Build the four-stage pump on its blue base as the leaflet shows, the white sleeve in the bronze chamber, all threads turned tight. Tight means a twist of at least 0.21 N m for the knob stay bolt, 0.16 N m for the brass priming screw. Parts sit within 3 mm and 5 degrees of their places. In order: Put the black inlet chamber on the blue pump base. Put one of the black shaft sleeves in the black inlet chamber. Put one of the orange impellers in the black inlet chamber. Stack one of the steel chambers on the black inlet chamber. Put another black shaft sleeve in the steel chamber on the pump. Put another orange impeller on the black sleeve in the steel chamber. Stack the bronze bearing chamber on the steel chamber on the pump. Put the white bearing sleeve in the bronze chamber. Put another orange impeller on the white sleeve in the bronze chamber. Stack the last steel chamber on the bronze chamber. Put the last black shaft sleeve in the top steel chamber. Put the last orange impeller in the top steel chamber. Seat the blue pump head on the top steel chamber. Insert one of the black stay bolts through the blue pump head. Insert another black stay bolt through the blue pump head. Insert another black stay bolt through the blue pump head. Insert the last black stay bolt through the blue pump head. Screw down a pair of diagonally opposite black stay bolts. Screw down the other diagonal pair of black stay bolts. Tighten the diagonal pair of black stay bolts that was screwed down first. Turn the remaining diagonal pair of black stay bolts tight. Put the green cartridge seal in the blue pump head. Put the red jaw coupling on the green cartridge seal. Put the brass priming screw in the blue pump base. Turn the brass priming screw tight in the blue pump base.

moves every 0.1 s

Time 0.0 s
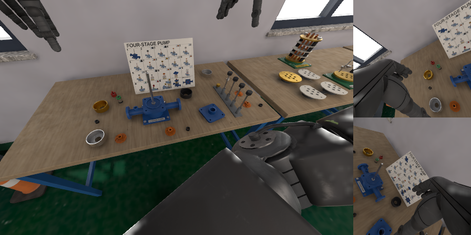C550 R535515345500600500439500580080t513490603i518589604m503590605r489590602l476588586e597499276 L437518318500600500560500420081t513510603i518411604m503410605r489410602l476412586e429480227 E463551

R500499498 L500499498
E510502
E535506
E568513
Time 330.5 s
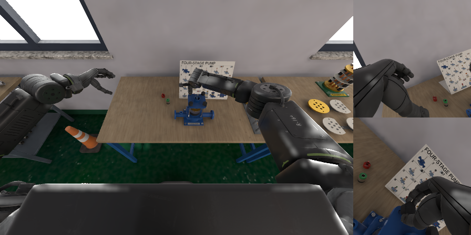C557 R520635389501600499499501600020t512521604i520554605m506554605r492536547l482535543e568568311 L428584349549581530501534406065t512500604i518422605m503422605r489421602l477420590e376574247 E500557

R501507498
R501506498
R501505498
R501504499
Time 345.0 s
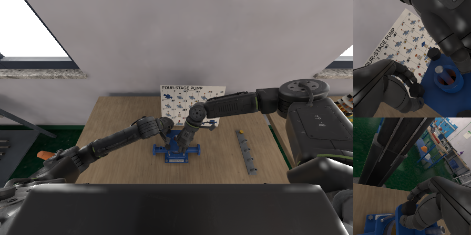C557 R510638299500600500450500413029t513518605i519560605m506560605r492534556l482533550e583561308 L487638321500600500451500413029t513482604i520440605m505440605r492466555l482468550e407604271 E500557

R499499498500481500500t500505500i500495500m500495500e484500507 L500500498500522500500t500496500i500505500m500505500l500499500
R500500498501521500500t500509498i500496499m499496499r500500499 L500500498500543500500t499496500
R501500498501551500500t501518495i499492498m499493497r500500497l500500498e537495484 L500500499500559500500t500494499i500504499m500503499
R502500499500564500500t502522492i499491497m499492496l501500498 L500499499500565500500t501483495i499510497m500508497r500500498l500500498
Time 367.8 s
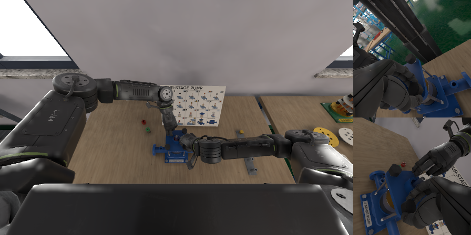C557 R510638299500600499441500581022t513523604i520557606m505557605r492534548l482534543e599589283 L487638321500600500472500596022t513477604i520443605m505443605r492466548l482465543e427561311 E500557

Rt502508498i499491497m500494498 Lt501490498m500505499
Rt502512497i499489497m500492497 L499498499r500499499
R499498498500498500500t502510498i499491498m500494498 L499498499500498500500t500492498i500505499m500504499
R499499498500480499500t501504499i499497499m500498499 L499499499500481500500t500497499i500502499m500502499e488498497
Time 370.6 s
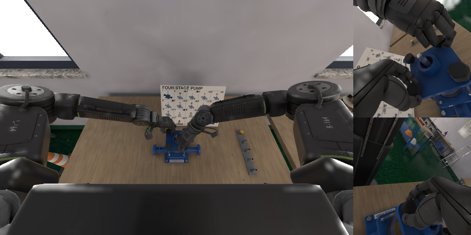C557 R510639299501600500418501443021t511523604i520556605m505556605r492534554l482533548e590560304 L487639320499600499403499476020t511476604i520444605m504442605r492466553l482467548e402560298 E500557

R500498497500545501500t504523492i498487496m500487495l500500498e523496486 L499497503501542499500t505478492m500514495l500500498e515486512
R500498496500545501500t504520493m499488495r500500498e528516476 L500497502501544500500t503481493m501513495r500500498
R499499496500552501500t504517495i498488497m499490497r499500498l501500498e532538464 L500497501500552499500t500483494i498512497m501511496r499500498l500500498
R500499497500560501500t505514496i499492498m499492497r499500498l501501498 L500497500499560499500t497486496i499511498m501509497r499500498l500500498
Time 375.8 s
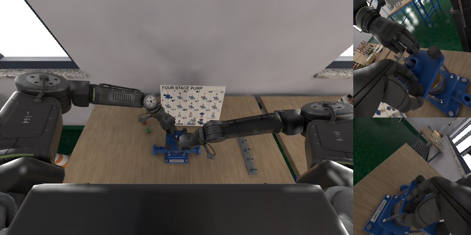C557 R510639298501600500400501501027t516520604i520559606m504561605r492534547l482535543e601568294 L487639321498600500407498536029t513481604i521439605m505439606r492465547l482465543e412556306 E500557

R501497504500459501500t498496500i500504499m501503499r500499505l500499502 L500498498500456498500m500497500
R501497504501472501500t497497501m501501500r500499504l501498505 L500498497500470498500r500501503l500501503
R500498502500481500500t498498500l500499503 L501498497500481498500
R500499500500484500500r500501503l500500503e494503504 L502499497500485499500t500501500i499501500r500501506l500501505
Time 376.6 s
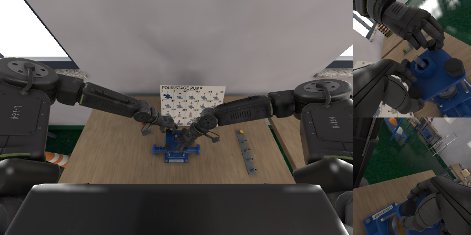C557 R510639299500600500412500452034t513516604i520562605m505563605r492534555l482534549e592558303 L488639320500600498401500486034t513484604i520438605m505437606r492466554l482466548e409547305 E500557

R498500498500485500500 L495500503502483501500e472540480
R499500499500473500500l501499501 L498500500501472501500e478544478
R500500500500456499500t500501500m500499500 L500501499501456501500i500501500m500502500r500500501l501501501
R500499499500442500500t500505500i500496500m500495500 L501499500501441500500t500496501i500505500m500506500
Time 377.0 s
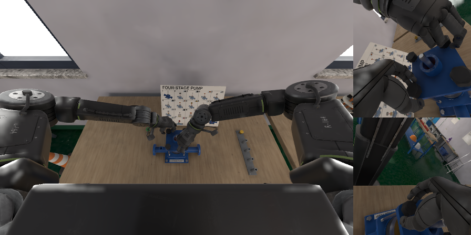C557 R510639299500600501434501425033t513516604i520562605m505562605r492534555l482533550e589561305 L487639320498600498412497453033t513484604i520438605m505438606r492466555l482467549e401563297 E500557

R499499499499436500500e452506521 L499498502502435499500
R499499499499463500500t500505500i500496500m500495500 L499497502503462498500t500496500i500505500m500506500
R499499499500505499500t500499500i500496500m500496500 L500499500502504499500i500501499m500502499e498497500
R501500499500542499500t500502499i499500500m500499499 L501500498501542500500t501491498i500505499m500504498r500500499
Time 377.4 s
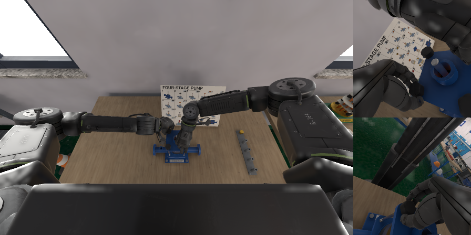C557 R510639299500600500461500408025t513519605i520557605m505557605r492534555l482533550e580562309 L488639321500600499431499427025t513479604i520441605m505443605r492466556l482467550e401575292 E500557

R502500498501561500500t501511497i499497499m500496498r500500499l500500499 L502500497500561500500t501484496i499509498m500507497r500500497l500500498
R502499498500561501500t502522493i499492498m499491496r500500497l500500498e539491481 L501499497500561499500t502477492i499513497m500511496
R501498498500553501500t504530488i498486496m499486494 L500497500500551499500t503478492i498514496m500513495l501500498e526440531
R501498497500545501500t504529488i498485496m499485494l501500498e521489489 L499497502501542499500m500514495r500500498l501500498e521471519
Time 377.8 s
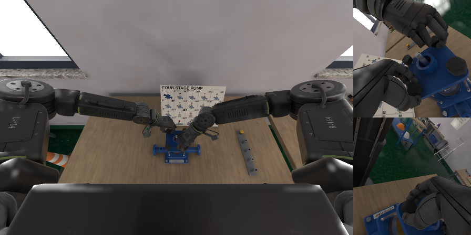C557 R510639299501600500413501451020t512524603i520557605m505556604r492534553l482533548e591559303 L487639320499600499401499485020t511476604i520443605m504443605r492466553l483467548e403557299 E500557

R500498496500542501500i498485495m500484493r500500498l501500498e523506483 L499497502501539500500t505481494i498511497m500513496r500500498e511505506
R499498495500547501500t503526490m500485494r500500498e530530470 L500497500500547499500t503483494i498511497m500511496r500500498l500500498
R499499496500556501500t504521493i499488497m500488496r500500498l500500498e533549458 L500498499499556499500t500486496i499510498m501508497r500500498l500500498
R499499497500563501500t506519494i499491497m499490496r500500498l500500498 L500498498499564499500t498489497i499509498m501507498r500500498
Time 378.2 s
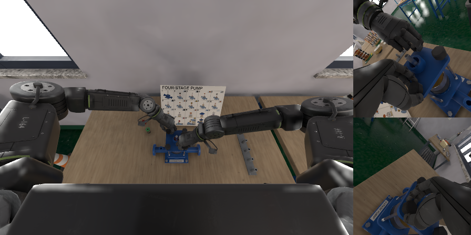C557 R510639299501600499400501504020t508523604i520555605m505557605r492534551l483533546e600566296 L487639321499600500408499538021t515476604i520441606m505443605r492467550l482467545e407560302 E500557

R500498498501568501500t508515495i499494498m499491497r500500498 L500498498499567499500t498491497m501506498r500500498l500499498e543516518
R500498498501570501500t508512497i499495499m500493498r500500498l500501498e498558466 L500498498499568499500t498492498i499508498r500499498e552506520
R500498498502564501500t505508498i499497499m500495498e487548478 L500497498499561499500t499494499i499505499m500505499e553493521
R499498498502527501500t500502500i500498500m500498500r500500501l500500501 L499497498500525500500t501498500i500501500m500502500r500500501l500501501
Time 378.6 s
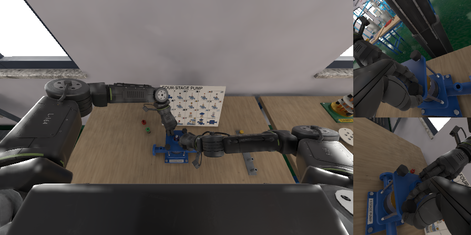C557 R510639299501600499429501570022t512524604i520558605m505558605r492534549l482534544e602584284 L487639321501600500457500590022t513477605i520442606m505443606r492466548l482466544e421563308 E500557

R498499498501484501500t497499500i500499500m500500499 L499498499500483501500t502499500i500499500m500499500l500501501e492490499
R499499498501451500500t497499500i500499500m500501500 L498499499500450501500t501500500i500498500m500498500
R499499498500437500500t498498500i500500499m500501500e503443532 L498499499500437500500t501501500i500497500e457488485
R499498499500435501500t499497500i500501500m500501500 L498499499500435499500t501502500i500497500m500498500
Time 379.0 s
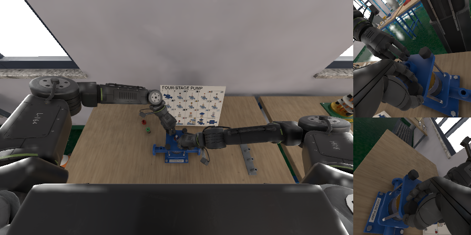C557 R510639298502600500404502527025t510521604i520558605m505560606r492534550l482533545e603577289 L487639321499600500420499560026t514478605i520440606m505441606r492466550l482467545e416560307 E500557

R500497501499438502500t500494500i500505500m500503500r500500501 L499499498500437499500t500505500i500495500m500495500r500500501l500500501
R501497504500450502500t501495500i500504500m501504499r500500502l500500501 L500499498500447499500i500498500m500495499r500500502e486470496
R501497505500464501500t502496500i500503500m501502500l500500503 L501498498500461498500t499504500m500497499l500500501
R500498503500475500500t502499500e485489513 L501497498500473498500m500500499r500500502l500500503
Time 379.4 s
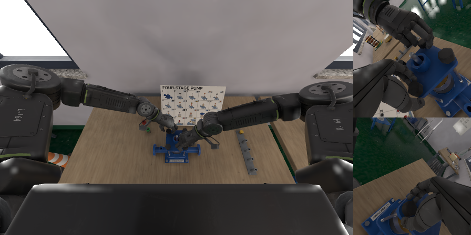C557 R510639299500600500404500472034t511516604i520562605m505563605r492534552l482533547e596558301 L487639321499600500400499506034t514483605i520437606m505436605r492467552l482467546e410551305 E500557

R500499500500479500500t502500500r500500502 L503498494499480498500e513472507
R500499498500480500500l500500501e496505503 L503498494499482499500r500500502l500500503e490509494
R500499498500481500500l500500502 L501499497500482500500e473534483
R499499498499481500500r500500502 L498499500501480500500t499500500r500500502
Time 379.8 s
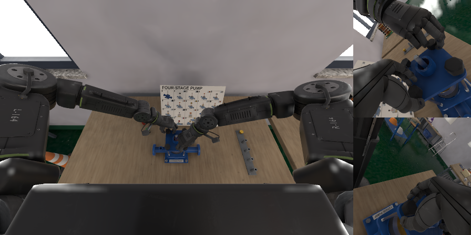C557 R510639299500600500413500451033t512516604i520562605m506563605r492534554l482533549e592559303 L488639320500600499401500485034t513484605i520437606m505437605r492467554l482467549e407550304 E500557

R498500499500473500500 L496500501501471501500l500500501e471549474
R499500499500457500500 L498500499501457501500r500500502e477556471
R500500499500443500500t501504500i500496500m500495500 L499500500501443501500t500494500i499507500m500504501
R500499499500435500500 L500498502502434500500
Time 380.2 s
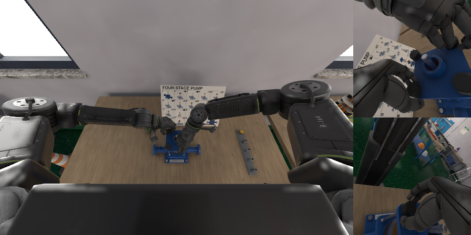C557 R510639299500600500446500416030t512518604i520561605m506561605r492533555l482533550e587562306 L488639320498600498420497441030t513481605i520440606m505438606r492467556l482467550e400568295 E500557

R499499499499456500500i500496500m500495500 L500498503503454499500i500507500m500505500
R499499500500497500500t500503500i500496500m500496500 L500498501502495498500t500499499i500503499m500501499e499503498
R500500499500536499500t500502500i499499500m500498499e526497489 L500500499501535499500t500494498i499505498m500503498r500500499
R502500499500559499500t501514497i499494499m499494498r499501499l500500498 L501500497500559500500t501487497i499507498m500505498r500500497l501500498
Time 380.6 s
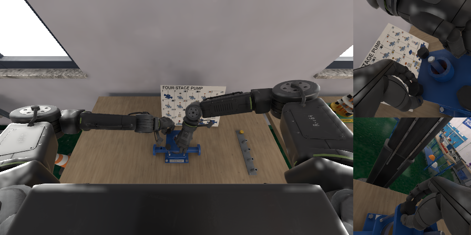C557 R510639299500600500449501414024t512520604i520557605m506556605r492533555l482533550e582563308 L488639320499600499422499437023t513477604i520441605m505442605r492467555l482467550e400573292 E500557

R502499498500562500500t503526491i498488496m499489495r500500497e539491481 L501499498500562499500t502481494i498512497m500508497
R502499498500555501500t504531488i498485495m499486494l501500498 L500498500500554499500t503474490i498517495m500513495e524441531
R501498497500547501500t504527489i498487495m500487494r500500498l501501498 L499497503501545499500t504476490i498515495r500500498l501500498e519471519
R500498496500544501500t504526490i498485495m500485494r500500498e525505482 L499497503501542500500t504477491i498513496r500500498e511505506
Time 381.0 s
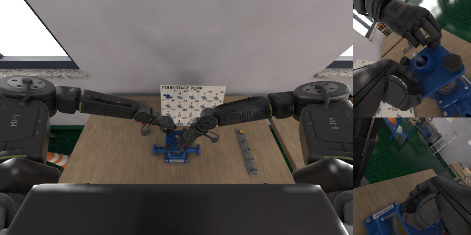C557 R510639299501600500408501460020t511524604i520556605m505556605r492534552l483533547e593559303 L487639320498600500400498494020t514475604i520443605m505442604r492467552l483467547e404555301 E500557

R499499496500549501500t504523492i498487496m500487495r500500498l500500498e531529469 L500497502501548499500t502479493i498513496m500512496r500500498l500500498
R499499496500557501500t505518494i499489497m500489496r500500498l500500498 L500497501499557499500t499483495i498512497m500511497r499500498l500500498
R500499497501564501500t507516495i499492498m499491497r500500498 L501497500499564498500t497485495i498512497m500510497r499500498
R500499498501569501500t507513497i499494499m500492498r500500498l500500498 L501497499499567499500t496488496i498511497m500508497r500500498l500500498e544514519
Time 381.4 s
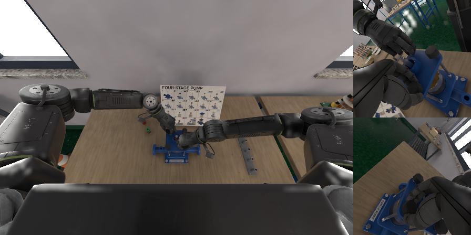C557 R510639299502600499402502522020t509523604i520556605m505557605r492534550l482534545e602571292 L487639321499600500417499556020t516475604i520442606m505442605r492467550l482467545e409563303 E500557

R500498498501571501500t508511497i499495499m500493498r500500498e498557465 L501497499499568499500t496491497i498509498m500507498r500499498l500499498e552502522
R500498498502568502500t507510498l500500498e485550477 L501497499499565500500t496492498i499508498m500506498e558487524
R500498498502549502500t506509498m500493498r499501499l500501499 L501497499499547500500t497492498
Rt504508498l500501499 Lr500499499l500499499
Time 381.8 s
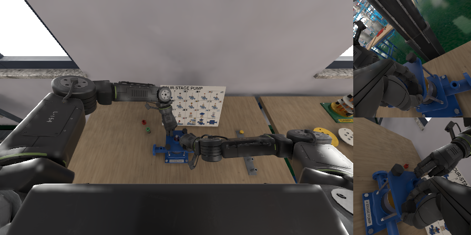C557 R510639299500600499438501579021t514523604i520557605m505557605r492534548l482534543e600588283 L487639321501600500468500595022t514477604i521443606m505442605r492466548l482466544e425562310 E500557

R499498498501510501500t503509497m499492497r500501499
R499498498501503500500t502510497i499493498r500501499l500501499 Lt498492498i499506499
Rt502511497i499492498m500492497r500501499 Lr500499499l500499500
Rt502514496i499491497m500491497 Lm500505498
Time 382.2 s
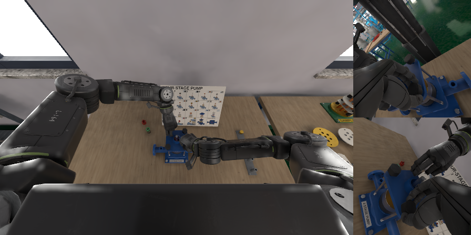C557 R510639299500600500442500582021t514522604i520557605m505556605r492535547l482535543e599590282 L488639321500600499472501596022t513477604i521444606m505442605r492465547l482465543e428562311 E500557

Rt502516495i499490497r500501500 L500498499t498492498i499505498
R499499497500488500500t501508498i499495499m500495498 L500498499501489500500t499496499i499503499m500503499e493497499
R499499497500467500500t500499500i500501500m500501500r500499500 L500498499501468500500t501500500i499500500m500501500r500501500l500501500
R500499497500447500500i500501500r500499500 L500498499501448501500t500501500i500499500m500499500e462493489
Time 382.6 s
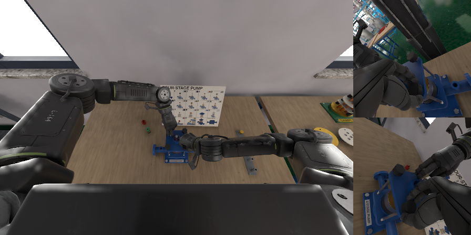C557 R510639299501600500427501568023t513522604i520558605m505557605r492535547l482535543e601587283 L487639321500600501455500589024t514478605i521442606m505441605r492465547l482465543e425561310 E500557

R500499497499436500500t500498500i500502500m500502500 L499498499500436500500t500502500i500499500m500498500
R500499498499434501500t500497500i500502500m500501500e498437538 L498499499499434500500t500502500i500498500m500497500e457487484
R500497500499437502500t500496500i500503500m500501499 L499499498499435499500t500503500i500498500m500497500
R500497503499444502500i500503500m500501499 L499499498500442499500t500505500i499495500m500497500r500500503l501501503
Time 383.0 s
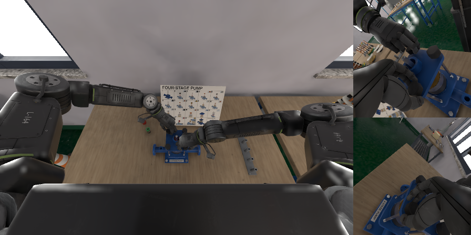C557 R510639298501600500400501500029t514519604i520560605m505560605r492535547l482535543e602569294 L487639321498600500407498535029t513480605i521439606m505438605r492466547l481466543e412557306 E500557

R501497505500459502500 L500498498500456498500t499504500i499495499m500499500r500501503e493469499
R500498504500472501500t500498500m500502500r500500502l500499501 L501498498500470498500i499498499r500501506l501501505
R500498501500480500500i500501500r500499505l500498504 L502498497500480499500
R500499499500483500500t499499501r500499504l500499503 L503499496499484500500i500501500l500500503
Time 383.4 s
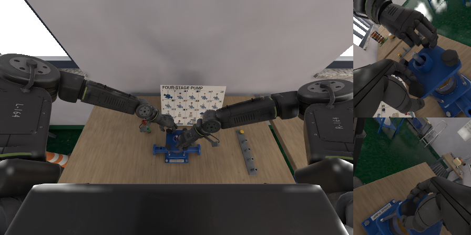C557 R510638299500600500406500466032t513517604i520562605m505562605r492534550l482534545e595557302 L488639321500600500400500500034t513484605i520436605m505438605r492467553l482467548e412546306 E500557

R501499498500484500500t499499501m501501500l501499505 L507499489497488499500i500501500r500500502e497504499
R500499498500485500500r500500502e497503502 L501499495499486500500l500500502e466543481
R499499499500485500500l501499503 L497499501501484500500e456555474
R497499499500485500500r500500502 L492499506503481501500r500500501
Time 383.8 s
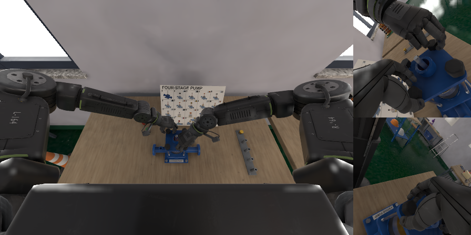C557 R510639299500600500413500450034t513516605i520563605m506563605r492534553l482533549e593559303 L488639320500600499401500484034t513484605i520437605m505438605r492467554l482467550e406553303 E500557

R498500499500477500500r500500502l500500501 L495500503502475501500e477539478
R500500499500461500500l500500501 L499501499501461501500
R501500499500445500500t500506500i500495500m500496500r500500502e463508518 L501500500501445500500t500495500i500504500m500505500
R500499499500436500500 L500499501502435500500
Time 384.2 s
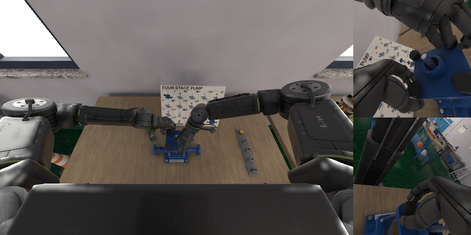C557 R510639299500600500444500417030t513518605i520560605m506561605r492534555l482533550e586562306 L487639320498600498419498442030t513482605i520439605m505440605r492467555l482467550e399568295 E500557

R499499499500452500500t500506500i500495500m500496500 L499497502502450499500t500495500i500504500m500505500
R499499499500493499500t500501500i500496500m500495500e493500503 L500498500502491499500t500496500i500504500m500501500
R500500499500532499500t500504499i500498500m500499500 L501500498501532499500t500499500i500500501m500501500
R502500498500557499500t500512497i499495499m500497499r500500498l500500499e539493483 L502501497500558500500t501490497i499504499m500505498r500499499l500500499e501449522
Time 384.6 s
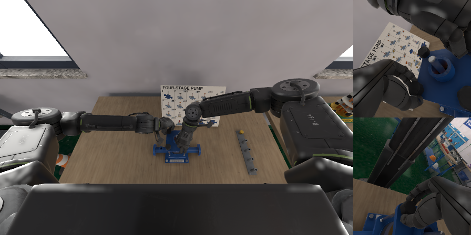C557 R510639299501600500450501413024t512520605i520557606m506557605r492534555l482533550e582562309 L488639320499600499423499436025t513478605i520440606m505442606r492467555l482467550e400575291 E500557

R502499498500562500500t502521493i499492497m499494497l500500498 L502499497500563499500t502480493i499510497m499510496r500500498l500500498
R502499498500558501500i498491497r500500497 L500497500500557499500t502476491i499513496m499514495r500500497
R501498497500551501500t505519494i498489497m499492497l501500498 L499496503501548499500t503478492i499510497m500513495l501500498e520465522
R500498496500549501500i498488497r500500498l501501498e528507480 L499496503501546499500i499510498m501514495r500500498l501500498
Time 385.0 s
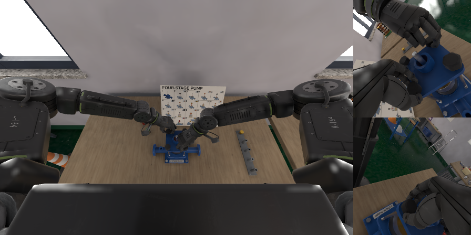C557 R510639299501600500408501461020t510524604i520558605m504557604r492534553l482533548e592558303 L487640320498600500400498495020t515475604i521442605m504442605r492467552l482467548e404556301 E500557

R499498495500553501500t505518495r500500498e533533467 L500496501501552499500t501480492m501513495r500500498
R499499496500560501500t506516496r500500498l500500498 L501496500499560499500t498483494i498510498m500512496r500500498l500500498
R499499497501566501500i499491497m501494498r500500498l500500498 L501497499499565499500t497486495m500511496r499500498l500500498
R500498497502569501500t509515496i499493498m501495499r500500498 L501496498499568499500t496488496i498509498m500510497r499500498e545512519
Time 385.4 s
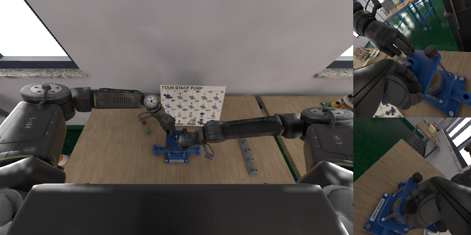C557 R510639299502600499404503526020t508523604i520556605m505556604r492534550l482533545e602571291 L487639321499600501419499558020t516474604i521441606m505442606r492467550l482467545e410563303 E500557

R500498498502571501500t509512497i499494498m501496499r500500498l500500498 L501497498499568499500t496490497i498507498m500509497r500499498l500500498e553502522
R500498498502558502500t506508498i499495499m500497499l500500499e488543480 L501496498499556500500t498493498i499505499m500506498r500500499l500500499e550491521
R499498498502518502500t500502500i500498500m500499500r500500501l500500501 L500497499500517500500t501497499i500501500m500501499r500500501l500500501e520488510
R499499497501476502500t497499500i500499500m499500500l500500501 L500497499500476501500t502499499i501498500m500499500
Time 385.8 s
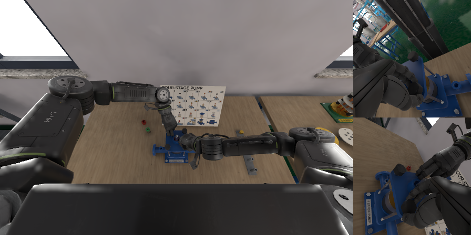C557 R510639299501600499428501569022t510523604i520558606m505558605r492533549l482533545e601586283 L487639321500600500455500590023t515477604i520442606m505442606r492467549l482467545e424562309 E500557

R498499497500446500500t498498500i500500499m500501500e509452524 L499498499500447501500t501500499i500497500m500498500
R499499498500436500500t499498499i500501499m500501499 L498498498500436500500t501500500i500497500m500497500
R499498499500437501500t499497500i500502500m500501499 L498499498500436499500t501501500i500497500m500496500e462483485
R500497501499441502500t501494500i500504500m500504499r500500501l500500501 L499499498500440499500t500505500i500496500m500496500r500500501l500500501
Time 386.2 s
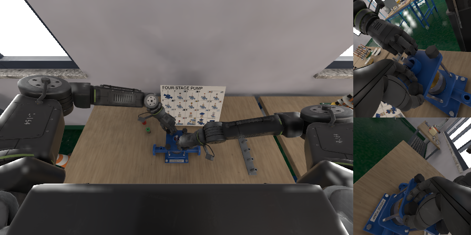C557 R510640298501600500400501506027t509520604i520560605m505560604r492533550l482533545e602570293 L488639321499600501409499540027t516478604i521438606m505439606r492467550l482467546e412558305 E500557

R501497503500453502500t502495500m500505500r500500502 L500499498500452499500t498506500i500499500r500500503
R501497505500467501500t503497500m501503501l500500501 L500498498500465499500m501499500l501501502
R500498503500476500500t503499500m501500501l500500501e487490511 L501498498500475499500i499501500r500499503l501501502e513468506
R500499500500480500500r500500502l500500501 L503499493498481498500r500499503e514477507
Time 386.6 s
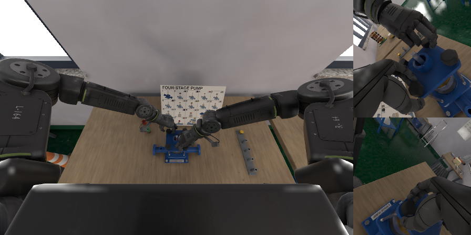C557 R510639299500600500406500466034t512516604i520562605m505564605r492533552l482533546e594557303 L488639321499600500400499500034t514484604i520437605m505437606r492466553l482468548e411548305 E500557

R500499498500481500500l500500501e497507502 L503499493498483499500t499500501r500500502l500500501e494504496
R500500498500481500500l500500501 L500499497500482500500l500500501e469542480
R499499499500481500500r499500502l500499503 L498499501501480501500t499500500
R498500499500473500500 L495500502502471501500e468555471
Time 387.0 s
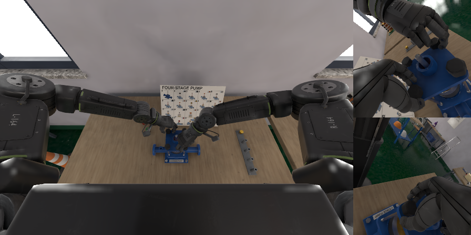C557 R510639299500600500416500446034t512516604i520562605m506563605r492533554l482533549e592559304 L488639320500600499402499479034t513484605i520437605m506437606r492466555l482468549e405554302 E500557

R499499499500458500500l500500501 L497500500501457501500l500499501e477556470
R500499499500443500500t500504500i500496500m500495500l500500501 L499500500501443500500t500495500i500505500m500506500
R500499499500435500500 L500499502502434500500
R499499499499456500500t500504500m500495500 L500498502i500506500m500506500
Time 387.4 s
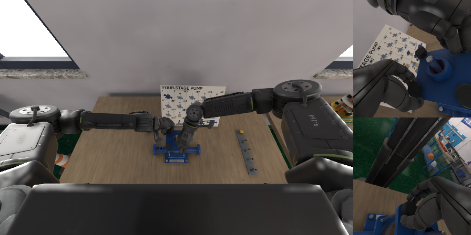C557 R510639299499600501463500407027t512519604i520559605m506559605r491533555l482533550e583562308 L488639320499600498432498427027t513480604i520441606m506441606r492467555l482467550e399573292 E500557

R499499499500497499500t500504500i500496500m500496500e495500502 L500498501502495499500t500496500i500501500m500500499e500505498
R500500498500536499500e524497490 L500500499501535500500t500494498i500504499m500504498
R502500498500558499500i499500500m500498499l501500500 L501500497500559500500t501486496i499508498m499507497r500500498l500500498
R502499498500562500500t502515496i499495499m499493497r500501498l501500498e540490481 L501499498500562499500t501483495i499511497m499510497l501500498e515434533
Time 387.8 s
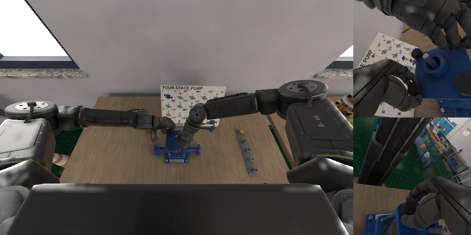C557 R510639299501600500434501425024t511520604i520557605m506556605r491533555l482533550e586562307 L488639320498600499411498454022t512476604i520442605m505442605r492467554l482467549e400570293 E500557

R502499499500556501500t504526491i498489497m499488495r500500497 L500498500500555498500t502482494i498514496m500512496r500500497e524436533
R501498498500550501500t504526490i498488496m499488495e524490487 L499497503501546499500t504479492m500514495l501500498e521467521
R500498496500548501500t503523492i498487496m500487495r500500498l501500498e528509479 L499497503501545500500t504480493i499511497m500513495r500500498
R499498496500552501500t503520493r500500498e533533466 L500497501501552499500t502482494m500512496r500500498l500500498
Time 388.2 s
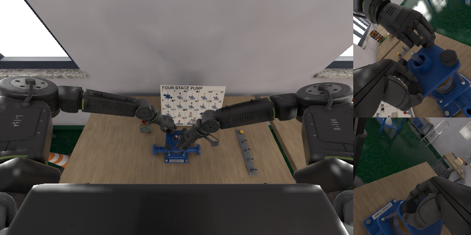C557 R510639299502600500403501475020t510523604i519556605m505556605r491533552l482533547e595559302 L487639321498600501400498509020t515475603i521442605m504443605r492467552l483467547e405556302 E500557

R499499496500559501500t504518494i499489497m500489496r500500498l501500498e533551456 L500497500499560499500t499484495i498512497m500510496r500500498l500500498
R500499497501565501500t506516495i499492498m500490497r500500498l500500498 L500497499499565498500t498486495i498510497r500500498
R500498498502569501500t507514497i499494499m500492498r500500498 L500497499499567499500t497489497i498509498m500508497r500500498l500500498
R500498498502571501500t507512497i499495499m500492498r500500498l500500498e495556468 L500497498499568499500t496491497i499508498r500499498e551508520
